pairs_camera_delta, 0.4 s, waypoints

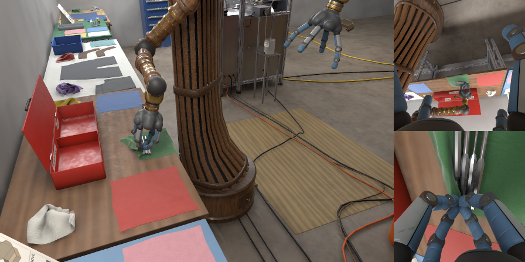R -238 66 1293, -26 88 40, 88 39 -28, 6, tips 0 -14 177, 11 -1 176, 0 12 176, -12 1 176. L 474 -323 1221, -31 83 46, 74 52 -44, 195, tips 0 110 179, 146 0 157, 0 -110 179, -146 0 157. Base. Camera 1599, -3 -86 -51

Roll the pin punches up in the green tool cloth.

R: position x=+9 y=+2 z=+4 rotation rx=-1.1 ry=-1.7 rz=+2.9 grip=-6 thumb thumb_x=+0 thumb_y=+3 thumb_z=-2 index index_x=-3 index_y=+0 index_z=-1 middle middle_x=+0 middle_y=-3 middle_z=-2 ring ring_x=+3 ring_y=-1 ring_z=-1 | L: position x=+0 y=+0 z=+0 thumb thumb_x=+0 thumb_y=+0 thumb_z=+0 index index_x=+0 index_y=+0 index_z=+1 | base forward=+0 left=+0 turn_left=+0.0
